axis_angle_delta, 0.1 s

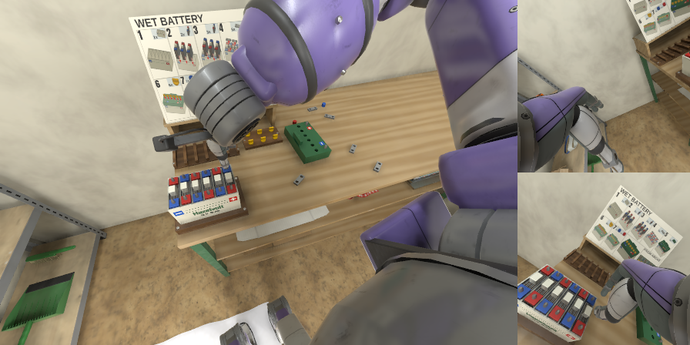R 404 -88 1057, 0 0 -100, 99 -17 0, 11, tips 15 28 124, 15 65 126, 7 43 73, -10 40 66. L 331 398 1095, 0 0 -100, -100 0 0, 96, tips 15 12 123, 21 -106 124, 4 -106 125, -13 -107 122. Base. Head -27 53. Camera 122 -34 1369, 53 -28 -80, -46 -89 0

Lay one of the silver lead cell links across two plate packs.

right position: 0.0 0.0 0.0; gripper: 2.2; thumb: 0.0 -1.2 0.1; index: -0.1 1.4 0.2; middle: 0.0 0.0 0.0; ring: 0.0 0.0 0.0
base: 0.0 0.0 0.0
head: 0.1 -0.1
